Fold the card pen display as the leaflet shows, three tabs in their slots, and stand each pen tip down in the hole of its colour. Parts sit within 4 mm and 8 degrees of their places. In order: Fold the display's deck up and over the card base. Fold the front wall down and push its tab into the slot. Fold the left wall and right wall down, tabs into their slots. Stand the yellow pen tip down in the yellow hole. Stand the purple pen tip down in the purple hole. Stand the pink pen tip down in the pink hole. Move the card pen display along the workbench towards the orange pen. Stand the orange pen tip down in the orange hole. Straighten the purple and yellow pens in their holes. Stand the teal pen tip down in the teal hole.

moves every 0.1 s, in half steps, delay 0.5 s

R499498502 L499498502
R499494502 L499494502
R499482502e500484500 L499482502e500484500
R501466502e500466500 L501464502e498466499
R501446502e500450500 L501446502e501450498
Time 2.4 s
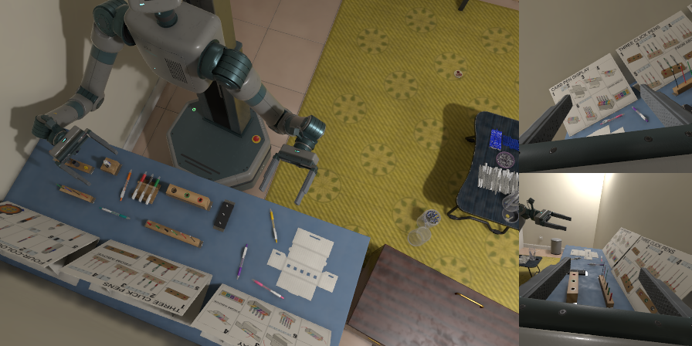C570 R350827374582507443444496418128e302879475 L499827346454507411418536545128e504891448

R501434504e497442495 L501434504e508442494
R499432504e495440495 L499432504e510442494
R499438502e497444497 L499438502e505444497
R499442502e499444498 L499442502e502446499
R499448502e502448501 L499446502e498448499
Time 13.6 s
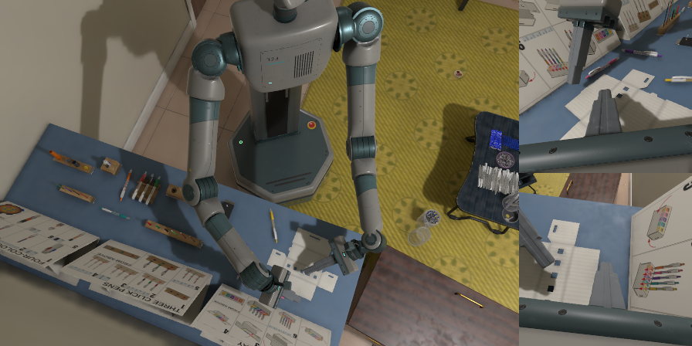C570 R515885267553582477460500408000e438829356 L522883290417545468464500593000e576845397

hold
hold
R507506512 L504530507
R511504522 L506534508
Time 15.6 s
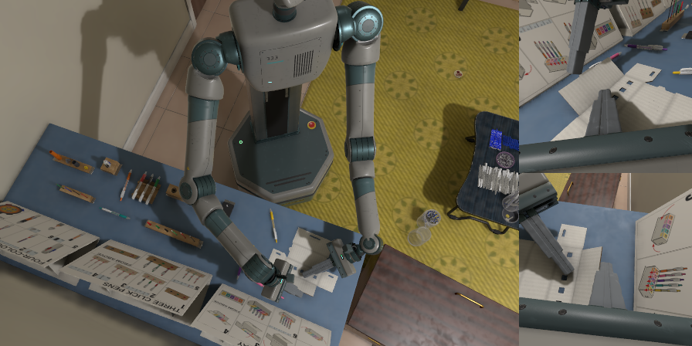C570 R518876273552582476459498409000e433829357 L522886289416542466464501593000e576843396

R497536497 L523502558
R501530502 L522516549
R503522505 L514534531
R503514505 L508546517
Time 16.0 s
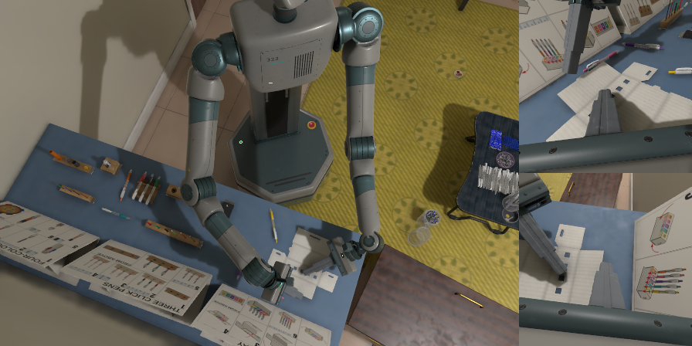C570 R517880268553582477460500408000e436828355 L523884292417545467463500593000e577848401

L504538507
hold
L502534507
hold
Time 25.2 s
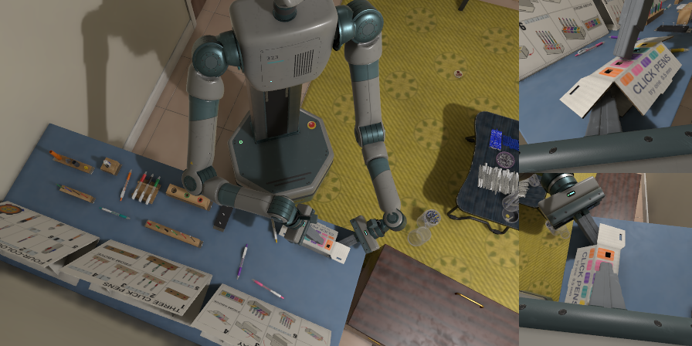C570 R537870316553582476459500409000e433843369 L544886309416542466463502593000e589857416

L594432536503516490500
L571426528505532483500
L531424508505550472500
L499430496505560466500
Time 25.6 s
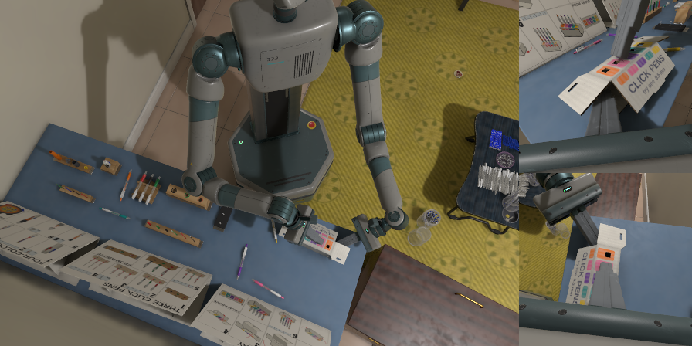C570 R537870316553582476459500409000e433843369 L548883312416545468464500593000e593857418

L484442489505556466500e514390373
L484458489502544471500e509404399
L493476496501528482500e507436438
L500488500e499464465
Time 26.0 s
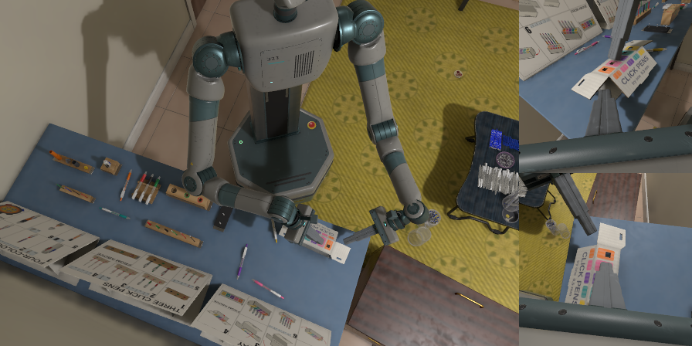C570 R537870316552582476459500409000e433843369 L561872317417551477474501597000e604850413

hold
hold
hold
hold
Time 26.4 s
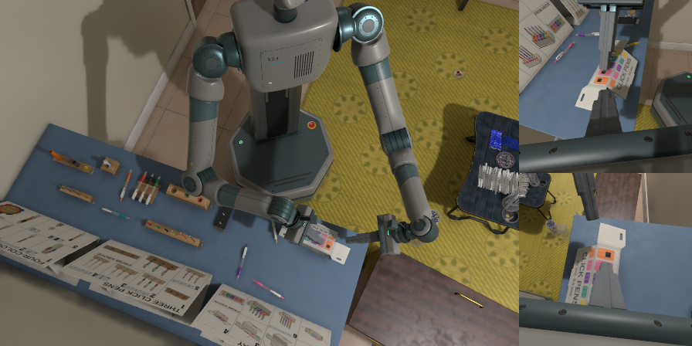C570 R537870316553582476459500409000e433842369 L559863315424565503504500600000e608835397

hold
hold
L499504502
hold
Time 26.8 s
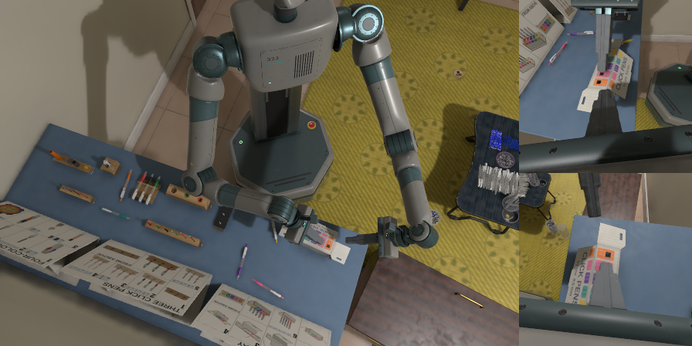C570 R537870316553582476459500409000e433842369 L559861315426567506508500600000e608833395

L499504502
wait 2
L491508502498512493540e490476475
Re492504506 L481516501496526484540e487456455
L473522501495540474540e472438436
L466528501494546469540
L457542505493544473540
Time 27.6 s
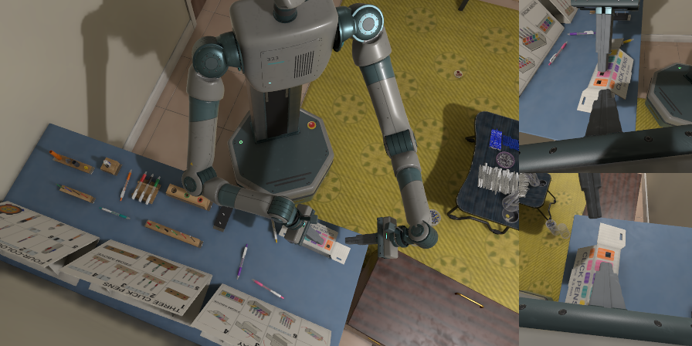C570 R537870316553582476459500409000e433843369 L559862315426567506508500600000e608833395

L449560511491534479540
L447574519494522486540
L448580523496510493517
L451578522
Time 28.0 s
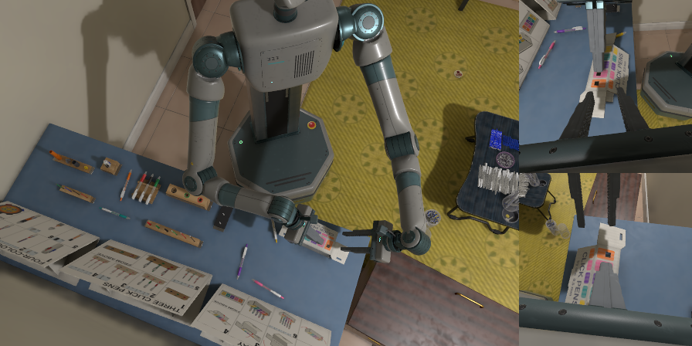C570 R537870316553582476459500409000e433843370 L554865315436575517526500597072e606826388

L455572515
L459558507
L467544499
L480526499
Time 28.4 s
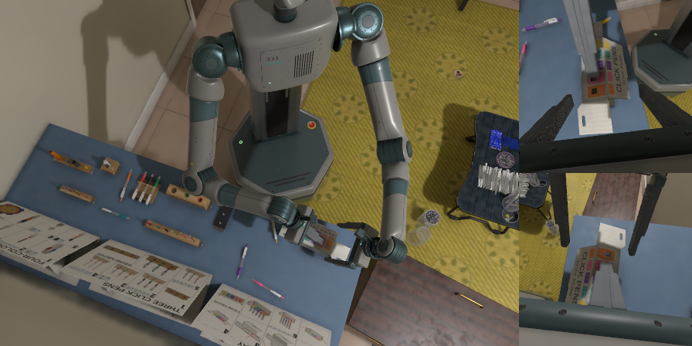C570 R537870316553582476459500409000e433843370 L546876317447582524541500591128e598826385

hold
hold
hold
L499506504500500500460
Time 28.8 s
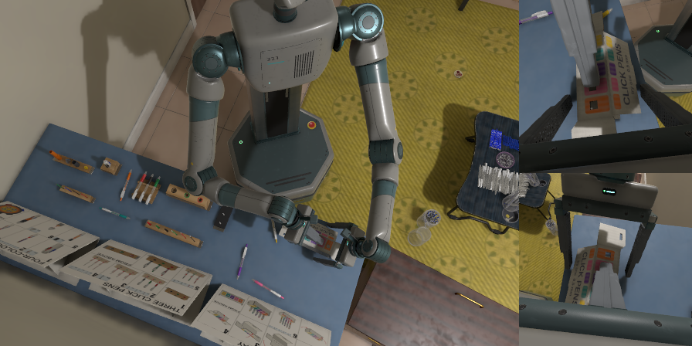C570 R537870316553582476459500409000e433843370 L538887318448582524541500591128e593830386

L499506504500500500460
L499506504499500502460
L498506501499498502468
L497506497
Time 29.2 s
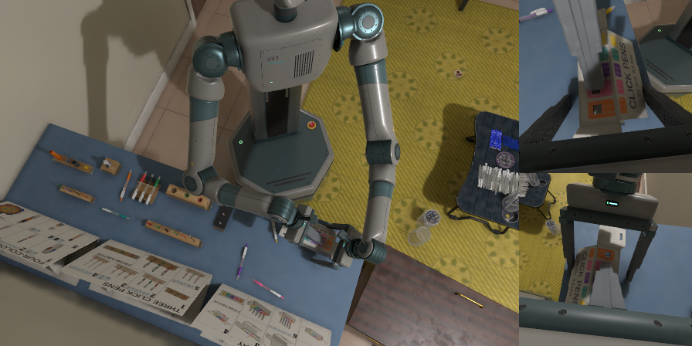C570 R537870316553582476459500409000e433843370 L538887318448582524541500591128e591830386

hold
hold
L496506499500500500496
R501516502 L496504499
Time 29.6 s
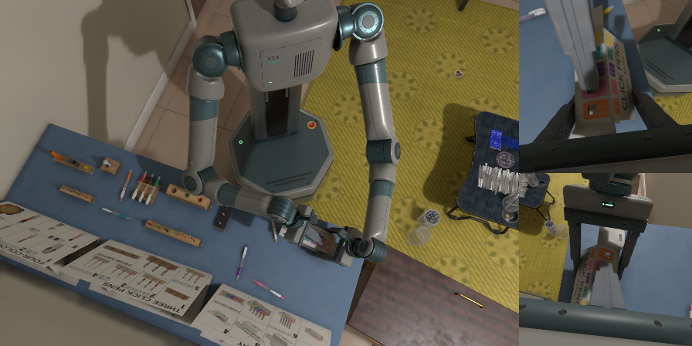C570 R537869316553581475459499409000e433843370 L538887318448582524542500591070e592830386

R501520504 L496500499
R503526505 L497494497
L495494496
R503526505
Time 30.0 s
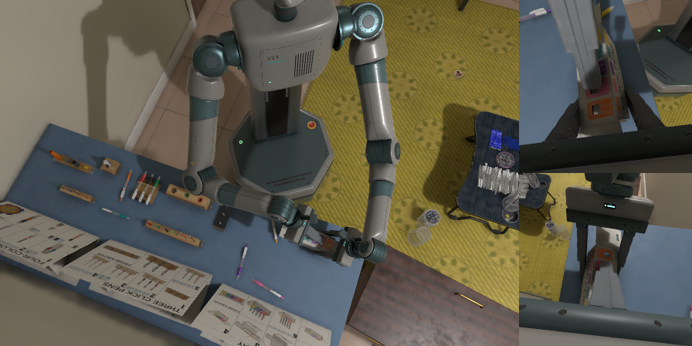C570 R537869316553581476459500409000e433843370 L538887318448582524542500591067e591830386

hold
L501496502
R501500502500500500500 L503500505
hold
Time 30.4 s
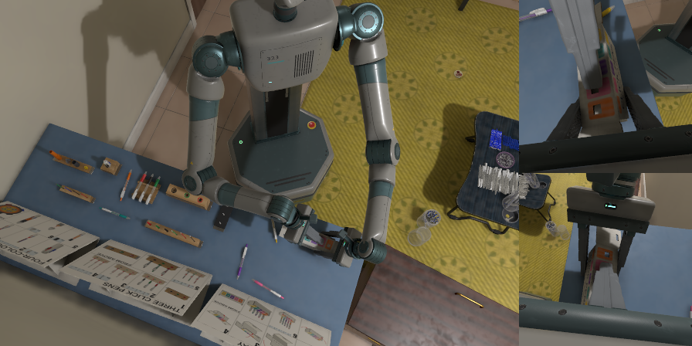C570 R537871316553582476459500409000e433843370 L537887317448582524542500591065e591829385

R501500502
L501502502
hold
L501502502500500500486
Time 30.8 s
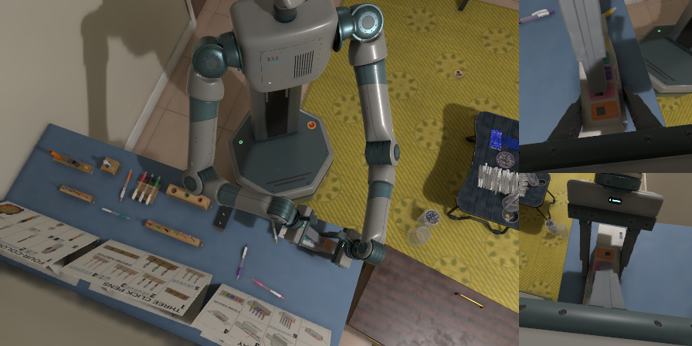C570 R537871316553582476459500409000e433843370 L537886317448582524542500591065e591829385

R501504502 L500500500
R501512502499500502500 L499498498
R501516502
R501520502
R503520505 L499496498
